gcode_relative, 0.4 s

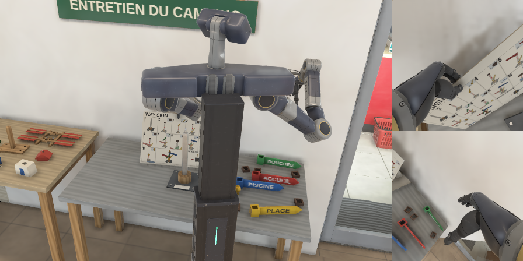R 381 -472 1211, 0 0 -100, 100 0 0, 96, tips 15 -12 123, 21 106 124, 4 106 125, -13 107 122, -28 104 102. L 640 75 1002, -16 6 -98, -92 35 18, 0, tips 16 -43 123, 24 -57 125, 6 -55 124, -10 -42 56, -22 -42 51. Base. Camera -1229 253 1938, 87 -13 -48, -13 -99 3

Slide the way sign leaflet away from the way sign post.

T2 G91 G1 X24.3 Y63.8 Z-0.1
